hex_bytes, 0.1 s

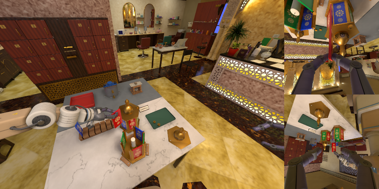R 503 387 201, -77 57 27, -33 0 -94, 50, tips 0 -34 146, 0 33 146. L -165 445 378, 54 60 59, -73 0 68, 0, tips 0 7 145, 0 -8 146. Base. Camera 765, 0 63 78, 100 0 0

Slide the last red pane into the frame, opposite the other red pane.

8008008008008008009A880080080080080080077074E83C8EF7FD8B3FFF800800800800800800800800800
